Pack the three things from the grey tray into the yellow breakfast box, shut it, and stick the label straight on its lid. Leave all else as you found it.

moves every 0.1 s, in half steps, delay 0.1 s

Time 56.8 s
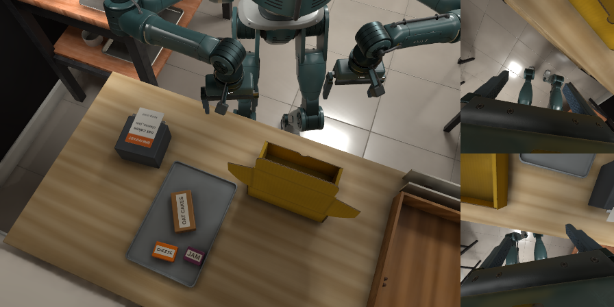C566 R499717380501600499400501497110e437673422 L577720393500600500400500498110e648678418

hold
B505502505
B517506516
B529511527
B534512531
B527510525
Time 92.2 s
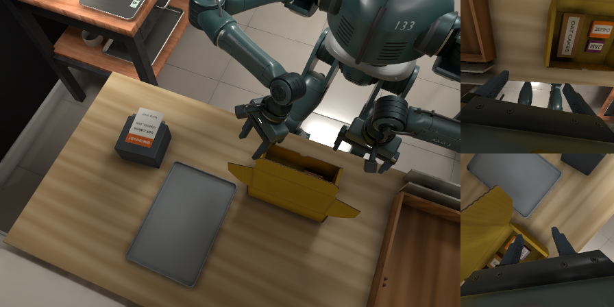C566 R510723356463591479452500587057e485674427 L578720347500600500415500553110e651678329

R500500500489526494521 L500500500500528500468
R500500500477554489500 L500500500500560500500
R500500500469576483500 L500500500500586500500
R501500499463590480500 L500500500500600500500
R500502500462596479500 L500500500500604500500
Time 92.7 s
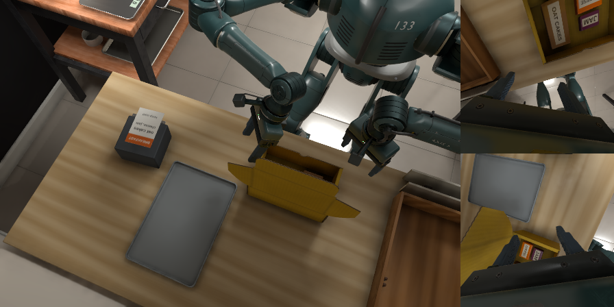C566 R510722356463591479495520598078e485676427 L578720347500600500451500587083e651680328

R500498500463592477500 L500500500500608500500e497502500
R497494497475562480500 L500500500500608500500
R493486493489528483500 L500500500500606500500
R490480490493516479500 L500500500500608500500
R486474489493516473500 L500500500500608500500
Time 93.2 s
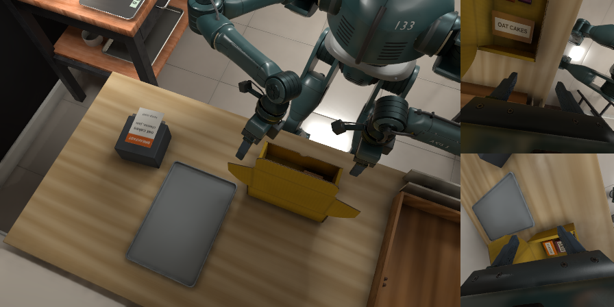C566 R509720354469593479554535577078e484679427 L578720347500600501549499587078e650682328

R485470487492518472500 L499500501500608500500e499488501
R486470486493518470500 L500502500500608500500e504484501
R486470486496520470500 L501500499500608500500
R486470486497520472500 L499500499500600500500
R486468486497520472500 L497496491500566506500
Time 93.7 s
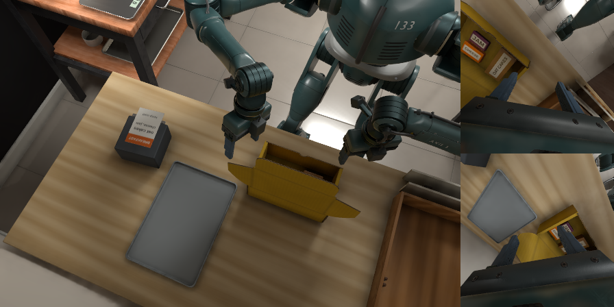C566 R505712351492597477575521563078e483679430 L578720346501600500600499503078e650682328

R486468486499518470500 L494490483501532510500
R486468486499518470500 L492484472504520513500
R486468486502520470500 L489480463506522517500
R486468486502520470500 L488478459504524518500e524502502
R487468487503520472500 L488478459503526520500e521502502
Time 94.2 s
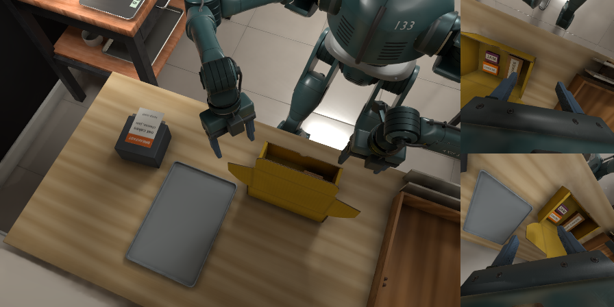C566 R501703347515596476588498548078e483679429 L576716340489599505595512471078e653684328

R485468487504520470500 L486476460503526523500e520502503
R487470484507518470500e514492483 L488478459501526521500e516506504
R492476480507518470500e517490472 L488476459501526521500
R499484479509518472500e519494473 L488476459501524521500
R507504479509516472500 L488478459498524521500
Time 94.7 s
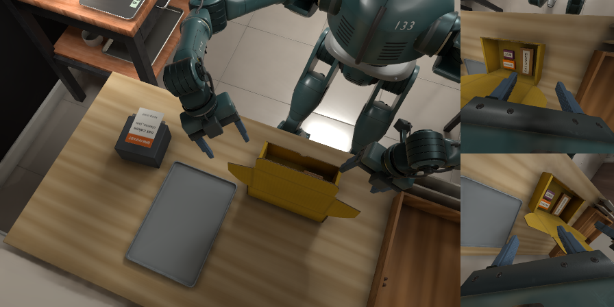C566 R498695343538589476590470530078e486677424 L572709328471595513580531449078e658685328

R514512480509514475500 L488476459497524523500
R516518487509512480500 L488476459497524523500
R514516492506508486500 L488476459497524523500
R507510496 L486476460496524524500
L488476462496520521500
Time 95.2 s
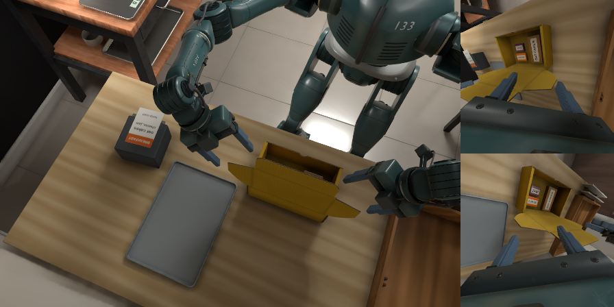C566 R501699339553582477585450518078e489680420 L568703317455587520558545432078e658687328

L492480469496514516500
R500500500 L494486477496510510500
L496494487
hold
L500500500500500500500
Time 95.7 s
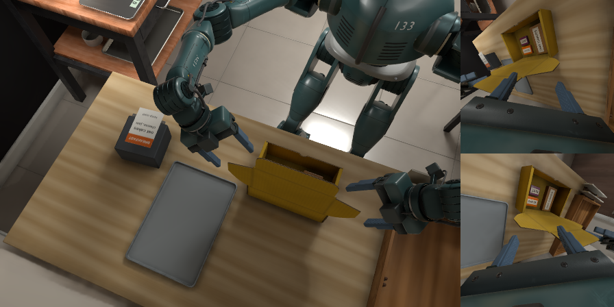C566 R501699339552582477585451518078e489680420 L566699311448582523545549426078e656688328

hold
R501502499 L500502500
R516514490 L489508503500502500500
R528530480500498500500 L476518507
R535544479 L466536511500502500500
R537552483501502499494 L465548515501500501494
R530540490504512496500 L474540514506488500500
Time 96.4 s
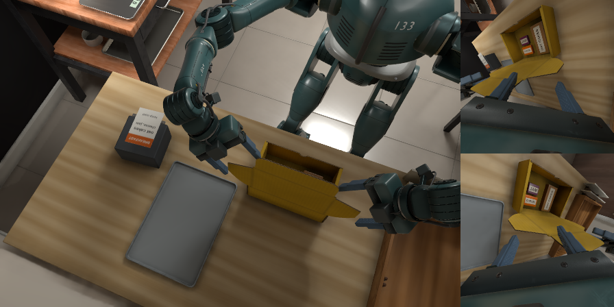C566 R507705335553582478585451519078e490683418 L562703312448582523544549425078e653690328

R518524496507524493500 L484524510510476499500
R510510501510532493500 L494508508511468500500
R506504506511534492500 L499502507513466499500
R506500506511534492500 L501500507514466497500
R504500504511534492486 L501500507516466499486
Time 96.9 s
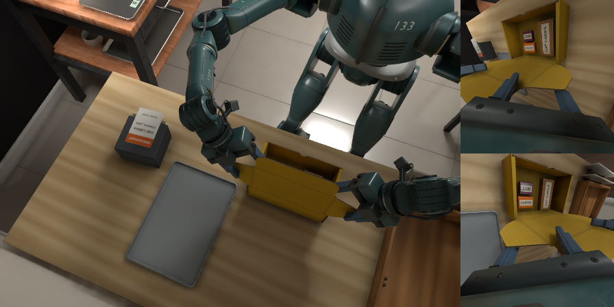C566 R512711334552581472583445496072e487688422 L558709315444581519560555441072e655694328

R507500504510534490500 L499500510516466502500
R510500507510534487500 L497500511516466502500
R514498509510534485500 L496498516516466504500
R518498507509534483475 L493498518517466506475
R520500503509534483500 L489500517520468506500
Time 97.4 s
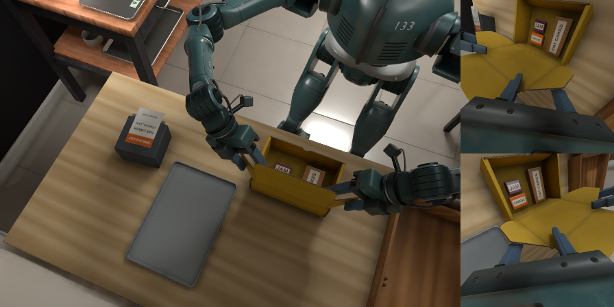C566 R513711336549579463571439465059e483690428 L558709317439579511574561472058e660695329

R521498499510532482500 L483498514521468507500e507500501
R523498494511530480500 L482498513521470507500e503494500
R521498493511528480500 L482496513521472504500e500500500
R518498496510522485500 L484496510517478503500
R511498497507514490532 L490498507513486504532
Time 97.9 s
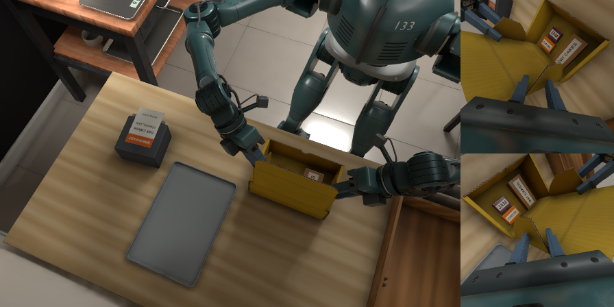C566 R518711336550574456546434441034e481691432 L555709321434575507575566507034e661695329

R500496506507510490500 L504498504514490503500
R489494514510510487521 L518494502516490502522
R479490524514512480500 L531488500523488503500
R472482528517514477500 L538482499530486504500
R467472521519514473500 L537472492531486506500
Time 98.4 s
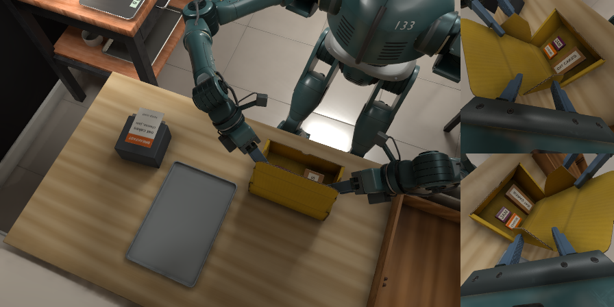C566 R518710338553573456532435431058e480691434 L556708322432572509572565523058e665696330

R467462513517514472494 L533464487532486507494
R469466508517514472500 L528468483534486506500
R470474507520514472500 L526476483534486506500
R475490503521512473500 L520490483534486503500
R477504500521512476500 L516506485533488502500
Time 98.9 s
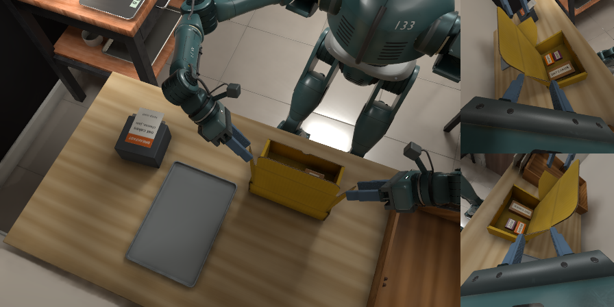C566 R509701343567563460502445417052e479690436 L566699319425563522563555555052e672697332

R479512498523514475500 L514512483533486502500
R479514498523514475500 L514510483533486502500
R479512498521514476500 L514510483533486502500
R479512498521514476500 L513514485533486502497
R486520497524514476500 L509522489534486500500e510508504
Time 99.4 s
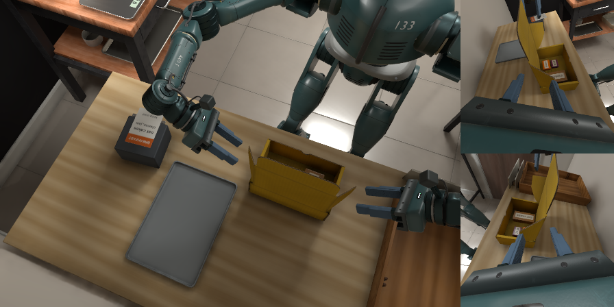C566 R502703343576553463480465408052e481692433 L570701314421553531554535577052e674700333

R494528497526512478500 L501530493534488497500
R499530496524512479500 L499530496531488497500
R497528494523512480500 L499530496530488496500
R499524496518508485500 L500524497524490496500
R500516497513506490500 L499516499516494499500
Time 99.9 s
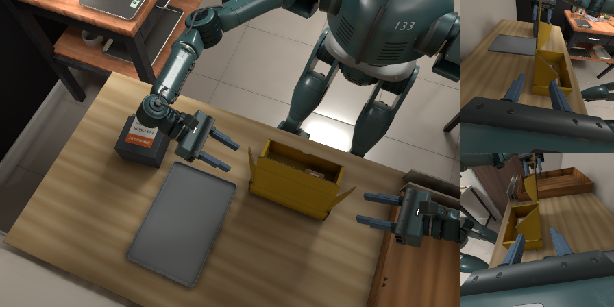C566 R500710342583544465464493407052e482697431 L571709312418545536544507590049e676703334

R500510500 L499508499508498500500
L500502500
R500500500500500500500
hold
R503500500 L499500501500500500479
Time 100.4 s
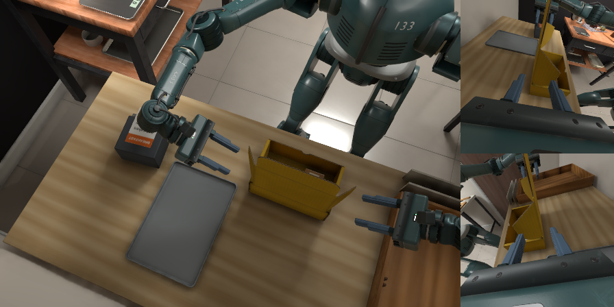C566 R500713342584542465461500408052e483698430 L571711311418542538542500591049e676705335

R517502494 L489504503
R537506489503502500500 L476508507501500499500
R554508483504502499500 L466512511
R562508481504502499494 L463514514503500500500
R561508479501502499500 L467510513
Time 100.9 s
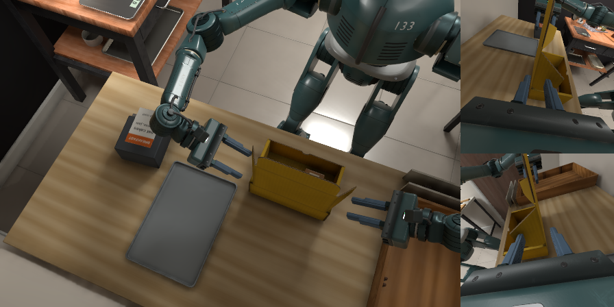C566 R509714339584542465460502408052e483699430 L565713313418542538542499591028e673706334

R551506481 L476506507501498499500
R541502482 L483502506
R531498483500500500461 L489502506500500500500
R518498487497500503500 L496502504497500503500e503496500
R509500492493500504500 L500500506493500504500
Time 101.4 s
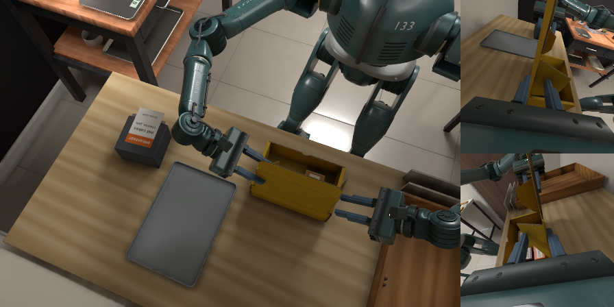C566 R520715334583542465460503408038e485701427 L560714315418542539541497591028e669707333

R504500493491500503500 L503498506491500503500
R504502496493500501500 L499500507491500503503
R504502501490502504500 L486500517489500506503
R506504509483502508500 L474502528483500508495
R508506517476500510500 L477504534476500510500
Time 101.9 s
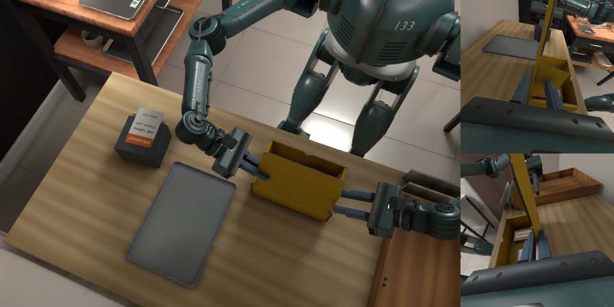C566 R522715333581542460460492409007e484701428 L559714319416542534541508591027e671707333

R511508520470500513500 L486506534470500513500
R511510523466500514500 L498508533467502515500
R511512523466500514500 L503510531467502515497
R510514521466500514500 L507512527466500514496
R510516521465500515500 L508514526465500515500e534502517
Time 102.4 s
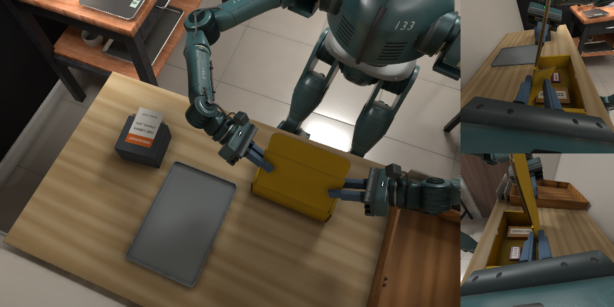C566 R524716338577539450462465414007e480706440 L557716326411540524539536585024e677709336

R508518520465502515500 L508516523465502515500e530502516
R508520517466502514500 L507516521467502515500
R507520516467502515500 L504518518467500515500
R506520514469502514500 L504516516469500514503
R504518510474500511500 L504514513476502510500
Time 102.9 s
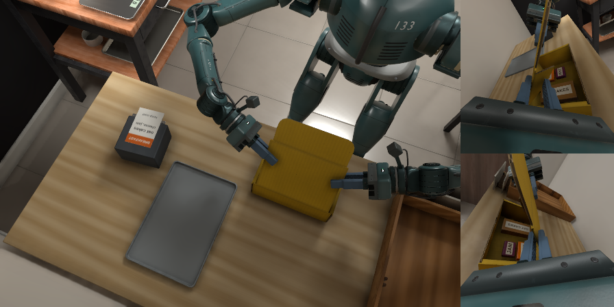C566 R527720344571531437471432433007e478712452 L560721332405531511530569566023e685711341

R503514506482500507500 L507508507484500507508
R500510503 L523502500490500504500
L540494495497500500466
L548478492503494492500
L547464493504490484500
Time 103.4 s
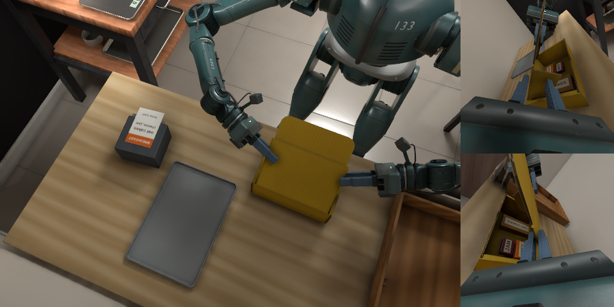C566 R528722346570527434474423441007e479716456 L567721333404528507527576559029e692710345

L527456499507488479500
L507452501509484475500
L497452500509480472500
L496452501509480472500
L491450506509480472500e444470460
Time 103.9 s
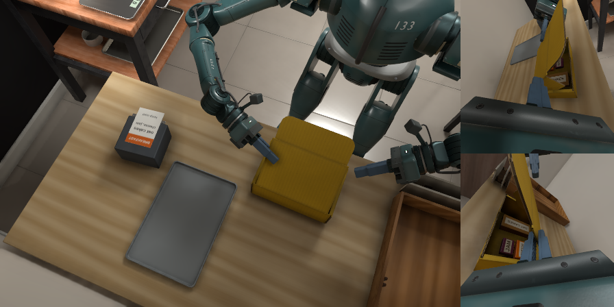C566 R528722346570527434474423441007e479716456 L571708333413549496534565568000e693700343

L482454513509482472500e434466456
L456468529507484476500
L433484546504488482500
L422492552504490487500
L419496555504492490500
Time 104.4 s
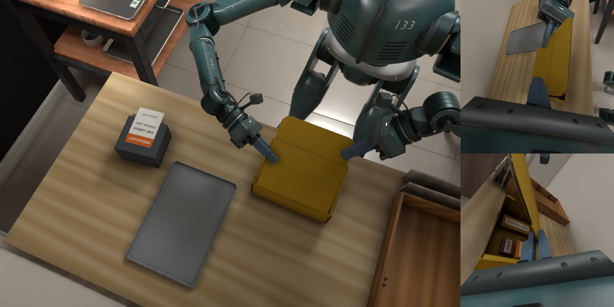C566 R528722346570527434474424441007e479716456 L560699341428568488537553576000e671693331

L419500555504494490500
L419500555503494489500e385468495
L423500553501494490500e392466505
L429498550503494492500e401468513
L445498538503496494500
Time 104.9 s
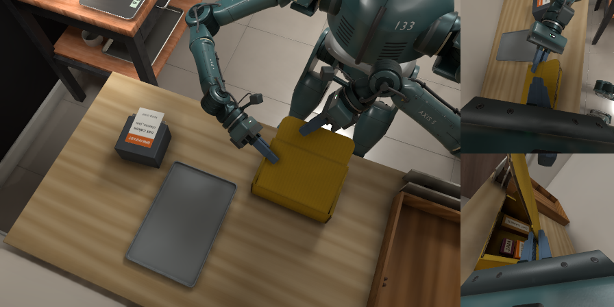C566 R528722346570527434474424441007e479716456 L539699357436575485537547580000e638685328

L463500525501498496500
L482500513
hold
hold
L508516503
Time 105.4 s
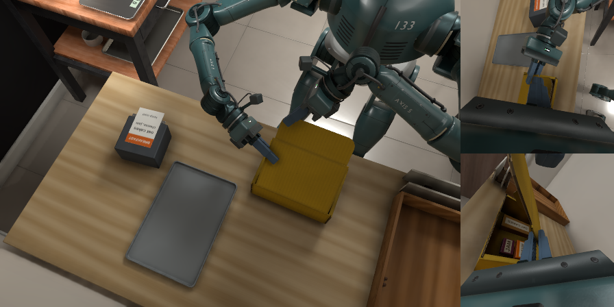C566 R528722346570527434474424441007e479716456 L532699362438577485537545581000e626681331

L516532507500502500500
L517540514
L514544523
L510552518
L506558509
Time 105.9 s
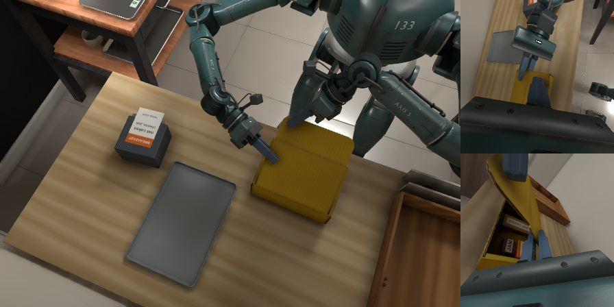C566 R528723346570528434475424441008e479716456 L535708365438577485538546580000e629686330

R499492499 L500558494
R500492500499500499497 L493556482
L490542476
L490530476
L494518483
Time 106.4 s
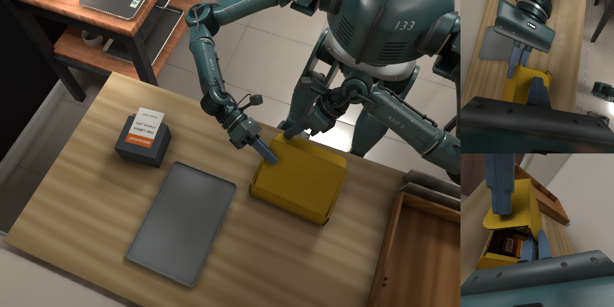C566 R527723345569528433475423442007e479716456 L534720362437577486538546580000e631694330

hold
hold
hold
R504498504496500499500 L501520493500504497500
R504504507489500503500 L501530490500506497500
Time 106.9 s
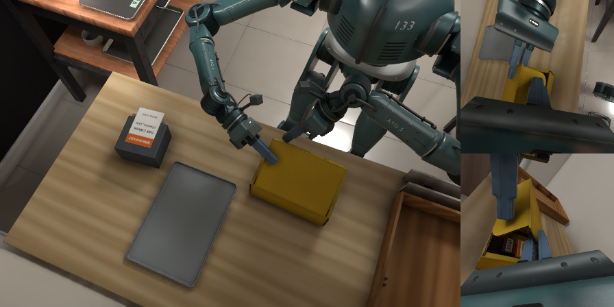C566 R527723345569528433475422442007e479716456 L534721361437577486538546580000e631694330

R504508510480498506500 L501532493
R506514514474498508500 L501528499501500499500
R506518514472498511500 L503528503
R507518513473498510500 L504526504
R506518511477498508500 L503520503
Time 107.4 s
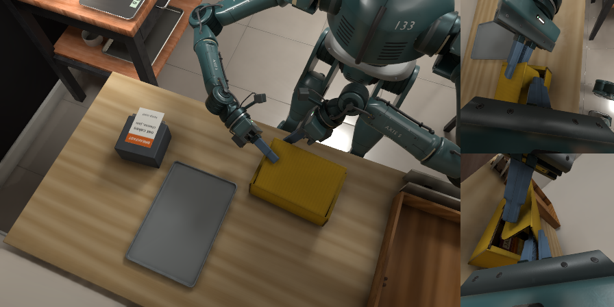C566 R528726347567519428483410461006e481722461 L534728362437577488541545579000e633698330

R506514509483498506500 L503512500
R504512507489498503500 L507498507
R503510506491498503500 L513482513
R503510506 L520460497
L526448478
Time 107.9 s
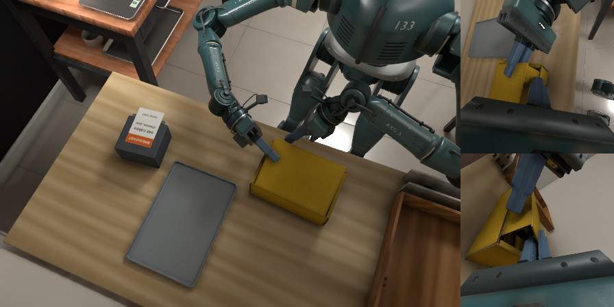C566 R529729349566513426488405472006e484727464 L537728364438577488541545580000e633700330

L530444459
L529450446
L524482437e554488495
L519514434
L514528449
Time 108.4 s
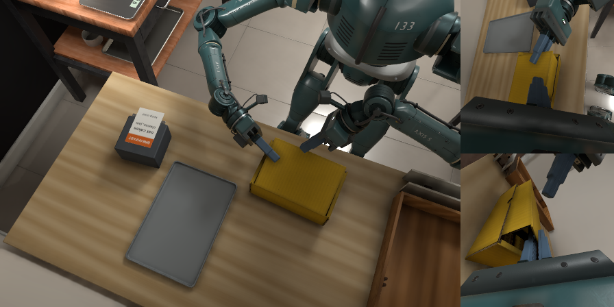C566 R529729349566513426488405472006e484728464 L544718351438577488541545579000e645693328

L510528473
L504518490
hold
hold
hold
R500502500500498500514
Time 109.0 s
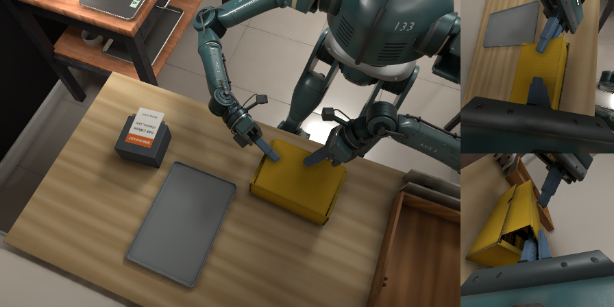C566 R529729349566513426488405472006e484728464 L546723345438577488541545580000e650696328

hold
hold
R501498499499500499500
R491498508
R476496524501500499500
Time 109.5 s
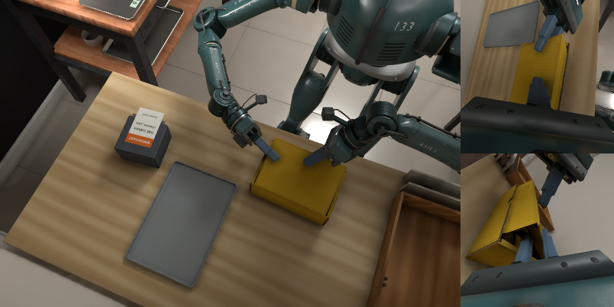C566 R529729349567513426488405473020e484728464 L546722345438577488540545579000e650696328

R457490539
R449478548
R457460542 L501510504
R472436528 L504526510
R483432517 L506540514
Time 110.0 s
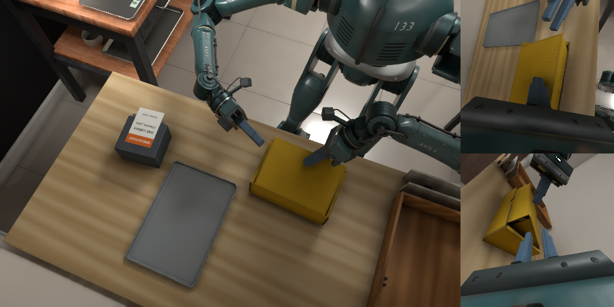C566 R518722360566513426488405472020e481723474 L546724346437577488540546579000e651697328

R490446513 L507544513
R496468507 L504538510
R499486501 L503532506
L500520503
hold
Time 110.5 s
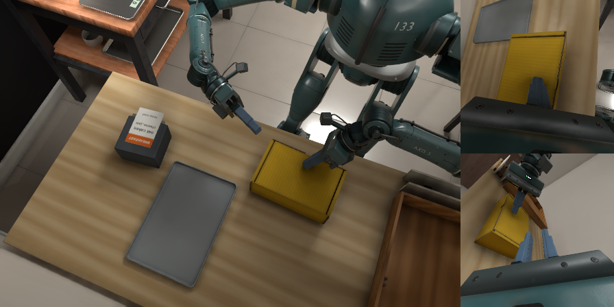C566 R516712362567513427488405472020e479717476 L547733348437577488540546579000e652702329

L500504500
hold
hold
R479506513504504501530 L500486500
R455510525508510503500 L500468500
R433516538511514506500 L497448500
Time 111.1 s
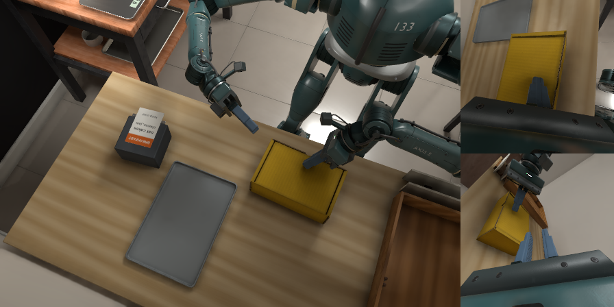C566 R513713364565515425488405470020e479716478 L547732348438577488540545580000e652702329

R420522548513516507500 L500442500
R411522552514518509500 L500448500
R408522555517520509500 L500462500
R409522553516520507500 L499482499
R406522553514520509500
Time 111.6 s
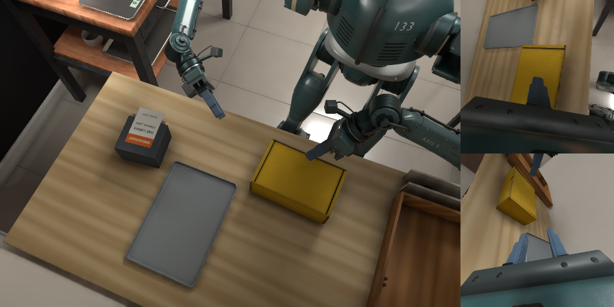C566 R492718376552528419488409461040e480703494 L547720348438577488541545579000e650696328

R408524555516520507500
R408522555516520507500 L500500500
R408522555514520509500
R408522555514522509500
R412522553513520507500
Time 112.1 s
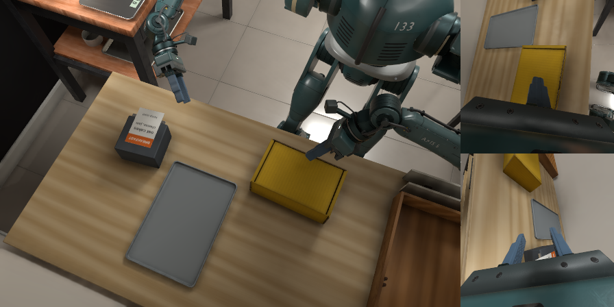C566 R464724393531544416486415450050e483688503 L547719348438577488541545579000e650695328

R418520550511518506500
R436516538508514506500
R459510524
R479506513501502501500
hold
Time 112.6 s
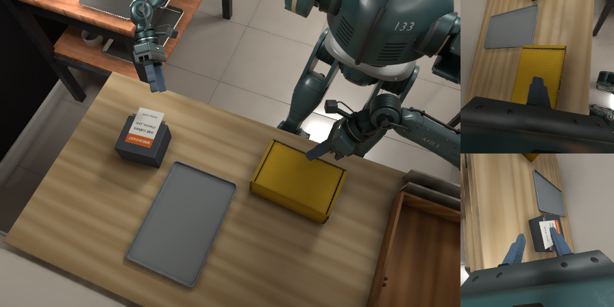C566 R448728403519551416483418446050e484683505 L547719348438577488541545579000e650695328

hold
hold
hold
R493504484500500500496
R489506469
R485508459501498499500
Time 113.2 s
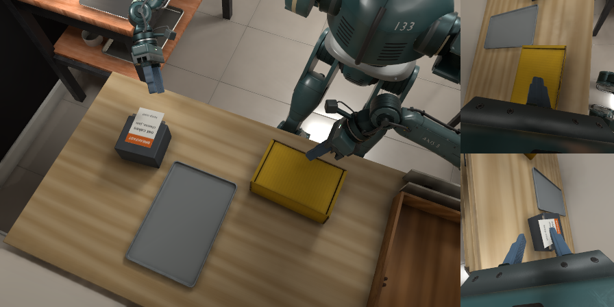C566 R446729401518552416483418446046e484686505 L547719348438577488541545579000e650695328

R483506457501498501496
R486504457e486552457
R489500460500500500500e489536460
R490500467
R492500474
